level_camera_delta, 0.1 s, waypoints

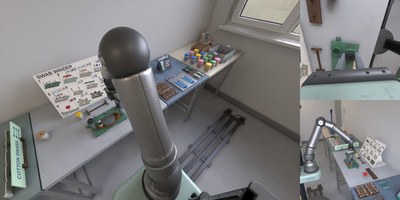R -192 559 484, 0 100 1, 77 0 -64, 28. Base. Camera 676, 0 73 68, 100 0 0

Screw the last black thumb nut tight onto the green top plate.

R499500498500530501493 B500500500
